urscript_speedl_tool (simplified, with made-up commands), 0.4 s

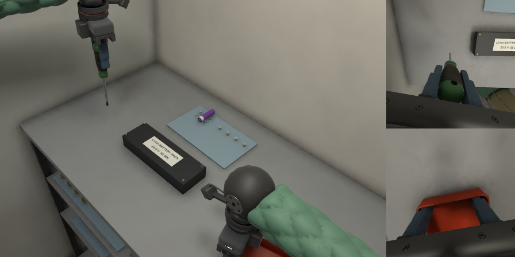R 112 676 362, -1 100 -1, 49 1 87, 66. L -220 467 777, 0 100 0, 55 0 -83, 31. Base. Camera 698, 2 67 74, 100 -4 0

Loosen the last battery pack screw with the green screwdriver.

right: speedl(in_tool([0.147, -0.012, -0.001, -0.01, -0.01, -0.07]), a=5)
right: rq_move(101)
left: speedl(in_tool([0.000, 0.000, 0.000, 0.00, 0.00, 0.00]), a=5)
left: rq_move(255)
set_base([0.000, 0.000, 0.000])
